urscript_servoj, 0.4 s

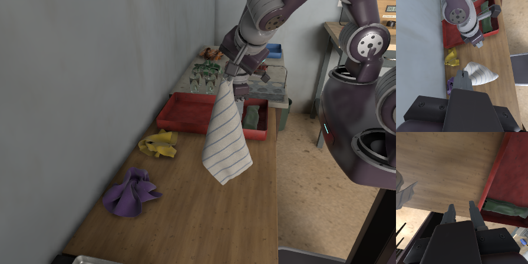R joints -7 25 29 108 0 19 -19, 395 -151 947, 0 0 -100, 43 -90 0, 35. L joints -12 -19 40 112 58 30 -146, 394 20 1158, 35 -51 -78, -83 21 -51, 3. Torso joints 783. Base. Camera 297 685 1419, 23 -81 -55, -97 -26 -2
servoj([-0.1135, 0.4364, 0.4987, 1.8777, 0.0016, 0.3268, -0.3344]) # right
rq_move(161) # right
servoj([-0.2129, -0.3309, 0.6977, 1.9508, 1.0136, 0.5258, -2.5485]) # left
rq_move(248) # left
set_torso([0.783])
set_base([0.000, 0.000, 0.0000])

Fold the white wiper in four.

servoj([-0.1133, 0.4361, 0.4988, 1.8779, 0.0025, 0.3261, -0.3354]) # right
servoj([-0.2246, -0.2446, 0.7236, 1.9228, 0.9558, 0.4828, -2.5335]) # left
rq_move(255) # left
